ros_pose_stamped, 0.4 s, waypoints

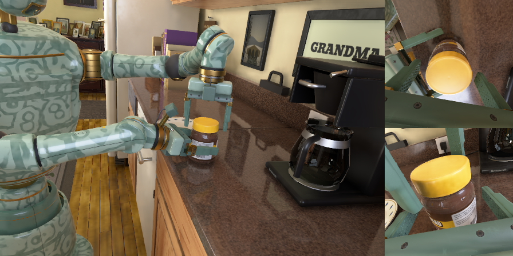R 602 314 52, 38 90 -20, 92 -39 -1, 110. L 605 315 105, 1 0 -100, 83 55 1, 95. Camera 980 -222 344, -57 73 -36, 76 64 10
right_pose: {position: {x: 0.6023, y: 0.3140, z: 0.0517}, orientation: {x: -0.649, y: -0.426, z: -0.523, w: 0.353}}
right_gripper: {position: 0.1100}
left_pose: {position: {x: 0.6045, y: 0.3150, z: 0.1054}, orientation: {x: 0.473, y: 0.881, z: 0.002, w: 0.006}}
left_gripper: {position: 0.0955}

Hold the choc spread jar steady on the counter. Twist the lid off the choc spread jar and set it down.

right_pose: {position: {x: 0.6088, y: 0.3250, z: 0.0497}, orientation: {x: -0.649, y: -0.425, z: -0.524, w: 0.352}}
left_pose: {position: {x: 0.6031, y: 0.3167, z: 0.1054}, orientation: {x: 0.471, y: 0.882, z: 0.002, w: 0.001}}
